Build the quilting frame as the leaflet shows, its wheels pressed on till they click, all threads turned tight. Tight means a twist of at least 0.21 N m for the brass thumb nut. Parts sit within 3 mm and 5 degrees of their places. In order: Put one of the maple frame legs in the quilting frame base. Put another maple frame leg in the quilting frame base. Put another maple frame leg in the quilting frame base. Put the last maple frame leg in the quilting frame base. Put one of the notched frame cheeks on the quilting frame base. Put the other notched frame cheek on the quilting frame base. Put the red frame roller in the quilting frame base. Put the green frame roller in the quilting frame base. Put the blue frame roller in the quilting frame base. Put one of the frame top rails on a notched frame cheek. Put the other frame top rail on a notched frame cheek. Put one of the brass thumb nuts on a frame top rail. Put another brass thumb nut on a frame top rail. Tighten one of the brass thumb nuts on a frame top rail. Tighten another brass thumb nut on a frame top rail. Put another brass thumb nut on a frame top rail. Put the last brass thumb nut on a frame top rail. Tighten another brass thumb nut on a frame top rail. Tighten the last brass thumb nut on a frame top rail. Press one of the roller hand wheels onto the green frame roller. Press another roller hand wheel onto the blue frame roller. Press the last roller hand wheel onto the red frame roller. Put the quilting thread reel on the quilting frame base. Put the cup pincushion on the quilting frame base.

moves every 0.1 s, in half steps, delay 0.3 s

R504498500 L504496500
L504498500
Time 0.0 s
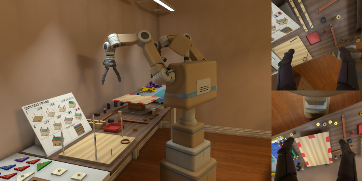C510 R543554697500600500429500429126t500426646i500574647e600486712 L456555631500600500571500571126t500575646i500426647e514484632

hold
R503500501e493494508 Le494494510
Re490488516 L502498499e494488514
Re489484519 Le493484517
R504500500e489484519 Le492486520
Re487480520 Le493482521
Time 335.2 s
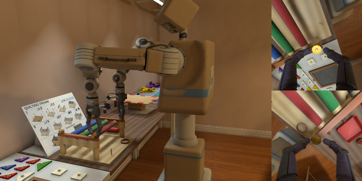C510 R475600574500600500466500594036t500473646i500526647e513498599 L447600504500600500570500429037t500527646i500473646e456507457

Rt500505500i500494500 Lt500497501i500502501
Rt500502500i500494500 Lt500493498i500511497
Rt500511496i500483494 Lt500478489i500534482
Rt500526487i500463479 Lt500465479i500549465
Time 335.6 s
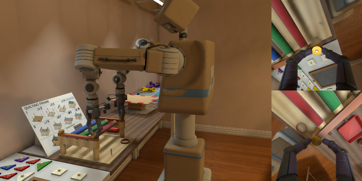C510 R475602574501600500466500594028t500478646i500522647e513499599 L447602504500600500570500429024t500521645i500480645e456508457

R503498501500506500500t500538476i500450462 L503498501500508500500t500465478i500550463
R503496501501538502500t500537478i500452465 L503496501500548500500t500464478i500550463e501486506
R503496501501574502500t500538477i500450463 L503496501500592500500
R504494503500594500500t500538476i500449461 L503496501500614500500
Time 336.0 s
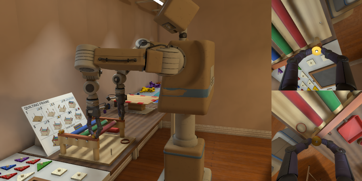C510 R475602574501600500466500594022t500480646i500518646e513499599 L447602504500600500570500429021t500519645i500481645e456508457

R504494503500600500500 L503496501500620500500
R503496501500600500500 L503496501500622500500e504478518
R503494501501596502500 L503496501500618500500
R504494503501598502500 L503496501501620502500
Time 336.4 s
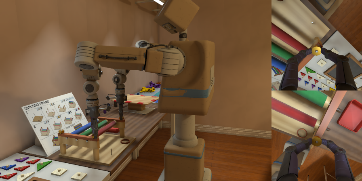C510 R475602574500600501509499600020t500481645i500518646e512502601 L447602504500600500524500403020t500518644i500481645e456506458

R503494501501598502500 L503494501501620502500
R503494501500600500500 L503494501500622500500e503492510
R503494501498600501500 L503496501498622501500e500502504
R503494501501600502500e498508501 L503496501500622500500
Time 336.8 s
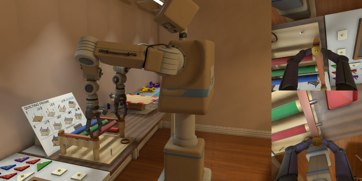C510 R475603574500600501571499570020t500481645i500518646e512507603 L447602504500600500442500418020t500518644i500481645e457501460

R503494501501598502500e498498496 L503494501500620500500e501500506
R503494501501598502500 L504494500500620500500
R503494501500600500500e498498496 L504496500501620502500e500504504
R503494501500598500500 L504494500501620502500e500504504
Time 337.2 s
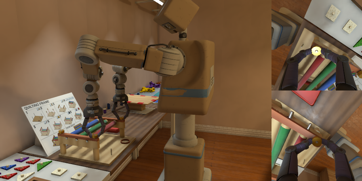C510 R475603574500600500600500507020t500482645i500518646e513510605 L447602504500600500400500491020t500518644i500481645e457500461

R503494501501598502500e498496496 L504494500500620500500e499508503
R503494501501598502500e497494499 L503494501500618500500
R503494501500592500500e500494496 L503494501500612500500e499504503
R503494501500560500500 L502494499501576502500
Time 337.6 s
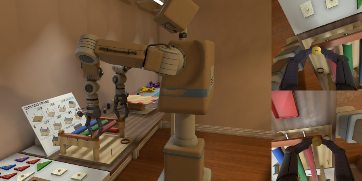C510 R475603574501600501580500440020t500482645i500518646e513510605 L447602505500600500428500570020t500518644i500481645e457500461

R503494501501524502500
hold
L504494500500500500500
R503494501500506500500 L504494500500504500500
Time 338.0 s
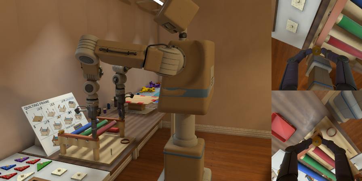C510 R475603574501600500533500406020t500482645i500518646e513510605 L447602505500600500493500600020t500518644i500481645e457501461

R503494501500528500500 L504494500500526500500
R503494501500552500500e498502496 L504494498500548500500
R504494500500566500500e499496494 L504494498500560500500e500504504
R504494500501566502500 L504494498500560500500
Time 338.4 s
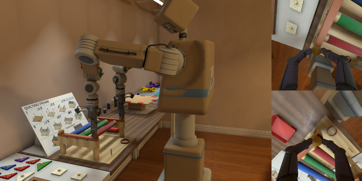C510 R475603574500600500530500405020t500482645i500518646e513510605 L447602505500600500495500600020t500518644i500481645e457500461

R503494501501542502500 L502494499500538500500
R503494501500518500500
hold
hold
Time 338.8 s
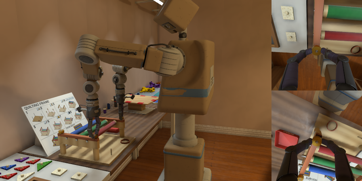C510 R475603574500600500490500401020t500482645i500518646e513510605 L447602504500600500532500595020t500518644i500481645e457500461

R503494501500532500500e499494494 L504494500500520500500
R503494501500558500500 L504494500500534500500
R503494501503546501500 L504494500500526500500
hold
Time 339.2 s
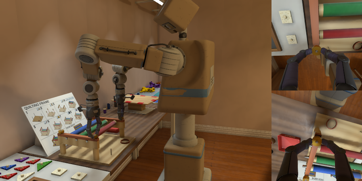C510 R475603574500600500482500402020t500482645i500518646e513511605 L447602504500600500538500593020t500518644i500481645e458500461

hold
hold
Rt500521491i500469485 Lt500481492i500530486
R504494503500502500500t500499500i500499500 Lt500501500i500501500
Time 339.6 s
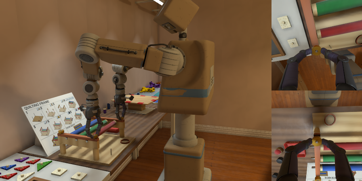C510 R475603574500600501456501410020t500482645i500518646e513511605 L447602504500600500552500586020t500518644i500481645e458499462

Rt500498500i500502500 Lt500502500i500498500
Rt500496500i500503500 Lt500504500i500496500
Rt500494500i500506500
Rt500494500i500506499
Rt500497501i500504500 Lt500501500i500499500
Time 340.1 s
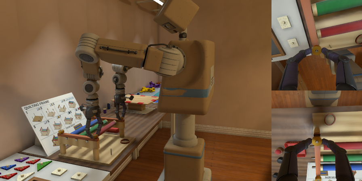C510 R475602574500600501456500410026t500479645i500521647e513511605 L447602504500600500552500585026t500521645i500479646e458499462

Rt500499501 Lt500502501i500498501
Lt500503501i500498501
Li500497501
hold
Lt500501500
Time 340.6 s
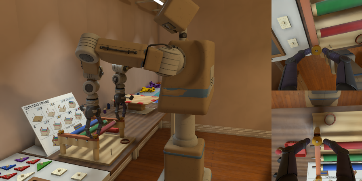C510 R475602574500600501455501410037t500473646i500527647e513511605 L447602504500600500552500585032t500525646i500476646e458499462

hold
R504488500t500490500i500509500e499488498 L503488501
R504472500e501468497 L503474501
R504458500e502462495 L504460500
R503452501498500501500e504466498 L504452498
R503462501 L502462499
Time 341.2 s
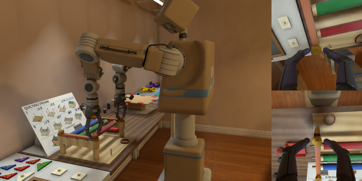C510 R475601574500600501456501410045t500469646i500530647e513510605 L447601505500600500552500585036t500527646i500474647e458499462

R503480501 L503480501
L503492501
L503496501501502502500
hold
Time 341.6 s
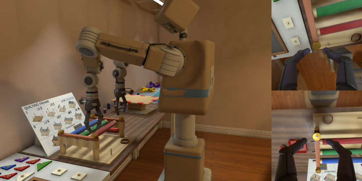C510 R475593574500600500455500410055t500464646i500535647e514503605 L447593504500600500552500585036t500527646i500474647e459493460

hold
hold
B500497505
B502488517
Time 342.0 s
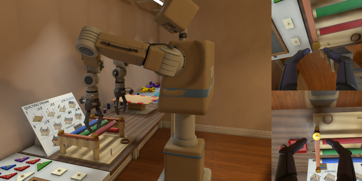C510 R475593574500600500455500410055t500464646i500536647e514502605 L447593505500600501553500585036t500527646i500474647e459493460

B505475533
L504496505 B508462550
B510454561
B512449568
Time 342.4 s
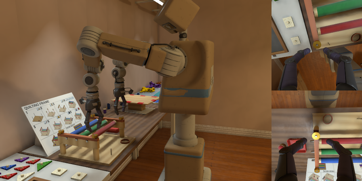C510 R474593574500600500458500409055t500464646i500536647e513502606 L448593503500600501550499586036t500527646i500474647e461493459

B512449568
B510454562
R503496496 B508461552
B506471538
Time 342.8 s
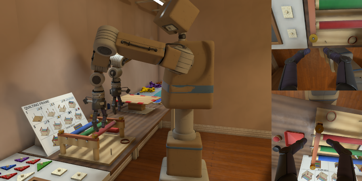C510 R468593578500600500475500403055t500464646i500536647e501502616 L455593504499600500534500594036t500527646i500474647e474493462

B503486519
B500491512
B497486520
B495473536
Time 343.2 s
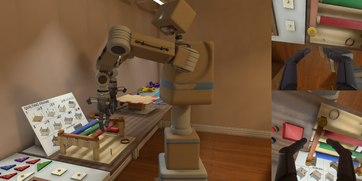C510 R462593580500600500488500401055t500464646i500536647e489502622 L460593505499600500521500598036t500527646i500474647e486493466

B494461551
B494452563
B494449569
B493449568
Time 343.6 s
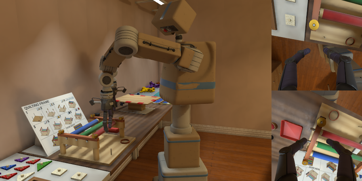C510 R463593578500600500496500400055t500464646i500536647e486502624 L466593503499600501514499599036t500527646i500474647e493493468

B493453563
B495463550
B496474535
B498486519
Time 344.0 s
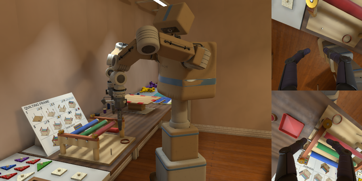C510 R462593581500600500516500401055t500464646i500536647e477502628 L480593508499600500494500600036t500527646i500474647e514493477

B497492512
B492486520
B485474538
B480464553
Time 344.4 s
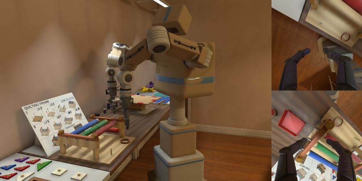C510 R462593582500600500524500403055t500464646i500536647e472502630 L486593511499600500485500599036t500527646i500474647e524493483

L504492513497500499500 B477458563
B476454569
B476454569
L499500498 B479460560
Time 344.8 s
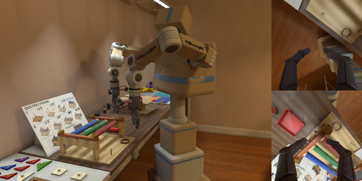C510 R467593582500600500536500407055t500464646i500536647e470502632 L499593514499600500474500597036t500527646i500474647e538493491

B482468548
B488479532
B494490515
hold
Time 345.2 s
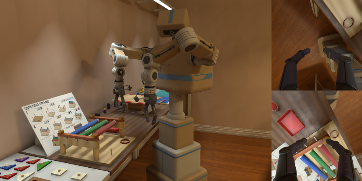C510 R473593584500600500552500415055t500464646i500536647e468502633 L518593523500600499456500590036t500527646i500474647e560493508

hold
hold
hold
hold
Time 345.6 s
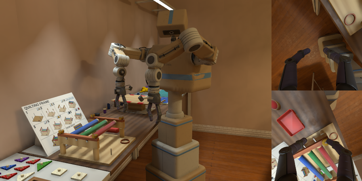C510 R474593584500600500556500417055t500464646i500536647e467502634 L521593526500600500452500588036t500527646i500474647e566493515

hold
hold
hold
hold
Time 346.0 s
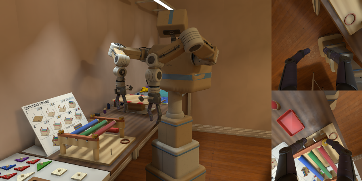C510 R475593585500600500556500417055t500464646i500536647e467502634 L522593526500600500452500588036t500527646i500474647e566493514

hold
R494500516502496499500
R486506531504492498500
R473514555505484497500
R462520578510478497500
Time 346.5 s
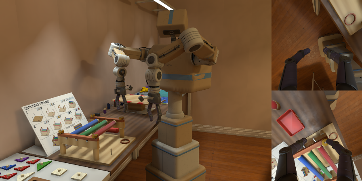C510 R475593584500600500556500417055t500464646i500536647e467502634 L521593526500600500453500588036t500527646i500474647e566493514

R452526599512472497500
R443530612515466495500
R438532621517464494500e467504556
R438532621517464494500e472504553
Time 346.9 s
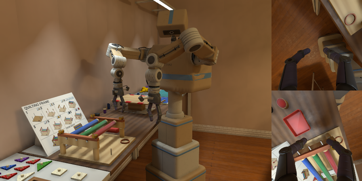C510 R469596594501600504564502423055t500464646i500536647e462503640 L521593526500600500452500588036t500527646i500474647e566493514

R441534622515464495500e475508554
R442534619515464495500e477512553
R441532617515464495500e481522549
R440532620515464495500e481526553
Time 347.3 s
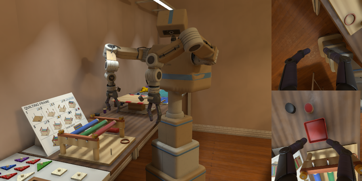C510 R457603618503599515581507442055t500464646i500536647e454504653 L521593526500600500452500588036t500527646i500474647e566493514

R441534622518464496500e482530551
R441532617516464497500e488532548
R442534619516464497500e491538551
R440532620516462497500e493536550
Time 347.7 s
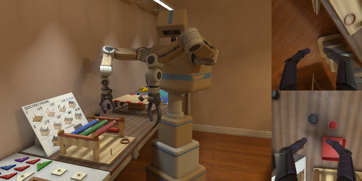C510 R444611643502596526594508465055t500464646i500536647e449508665 L521593526500600500452500588036t500527646i500474647e566493514

R443530616515464495500e497544555
R444532614515464495500e500548551
R446530613516464497500e505546551
R449528605514466498500e507544546
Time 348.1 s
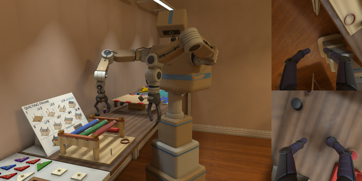C510 R431618668497593537599507492055t500464646i500536647e447514677 L521593526500600500453500588036t500527646i500474647e566493514

R460522586511472499500e507536537
R470516561508480498500e509528527
R481508538504486500500e503520512
R491504522503492501500e501508502
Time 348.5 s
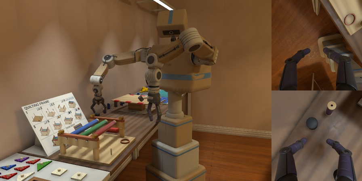C510 R419625692491589545599502517055t500464646i500536647e448524689 L521593526500600500452500588036t500527646i500474647e566493514

R497498508
R501496502
hold
hold
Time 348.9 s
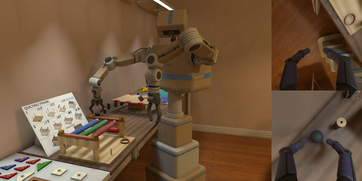C510 R414628702487587548596500527055t500464646i500536647e449527693 L521593526500600500453500588036t500527646i500474647e566493514

hold
hold
R505496497
R506496495
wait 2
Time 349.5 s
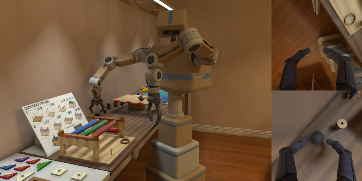C510 R413628702486587548596500528055t500464646i500536647e449527693 L521593526500600500453501588036t500527646i500474647e566493514

hold
R502508508
R499522516500498500500e506526499
R498526519e506530499
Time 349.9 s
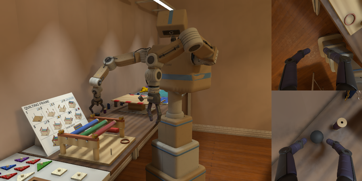C510 R414628702486587548596500528055t500464646i500536647e449527693 L521593526500600500453500588036t500527646i500474647e566493514

R499520516e505524497
R502510508
hold
hold
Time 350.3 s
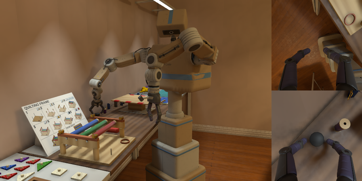C510 R413632704486587548596500528055t500464646i500536647e450530694 L521593526500600500452500588036t500527646i500474647e566493514

hold
R502496499t500505500i500495500
hold
Rt500505500i500495500
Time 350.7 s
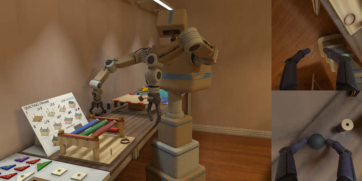C510 R413634705486587548596500529055t500464646i500536647e450532694 L521593526500600500452500588036t500527646i500474647e566493514

Rt500506500i500495500
Rt500506500i500495500
Rt500506500i500495500
Rt500509497i500486496
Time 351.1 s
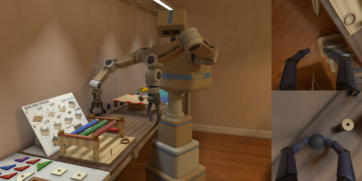C510 R413634705486587548596500529046t500468646i500531647e450532694 L521593526500600500452501588036t500527646i500474647e566493514

Rt500526489i500461483
Rt500540478i500443463
Rt500543475i500441457
Rt500542475i500440456
